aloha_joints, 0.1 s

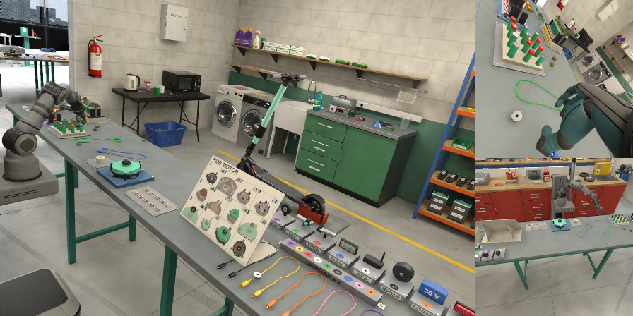R joints -15 37 37 83 -38 33 24, 476 386 133, 0 -1 -100, 75 67 -1, 24, tips 13 14 91, 13 64 91, 6 37 62. Torso joints 552. Base. Camera -322 -1571 773, 71 62 -34, 69 -71 15
[-0.263, 0.637, 0.653, 1.449, -0.669, 0.582, 0.419, 0.30, 0.013, 0.014, 0.091, 0.013, 0.064, 0.091, 0.006, 0.037, 0.062, 0.552, 0.000, 0.000, 0.000]

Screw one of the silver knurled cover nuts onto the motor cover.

[-0.371, 0.789, 0.580, 1.386, -0.751, 0.482, 0.442, 0.31, 0.013, 0.014, 0.091, 0.013, 0.064, 0.091, 0.006, 0.037, 0.063, 0.552, 0.000, 0.000, 0.000]
